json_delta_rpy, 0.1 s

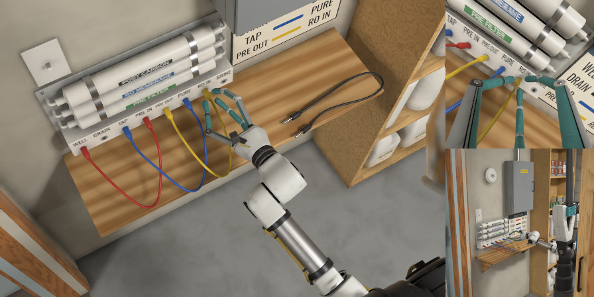R 685 -163 890, 98 8 -19, 9 -99 7, 28, tips 0 -20 200, 17 10 200, -18 10 200. Base. Camera 60 162 2092, 37 -21 -90, -49 -87 0

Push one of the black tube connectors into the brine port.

{"arm": {"position": {"x": -5.0, "y": -6.5, "z": 0.4}, "rotation": {"roll": -1.2, "pitch": 0.4, "yaw": 2.8}, "grip": 0.15}}
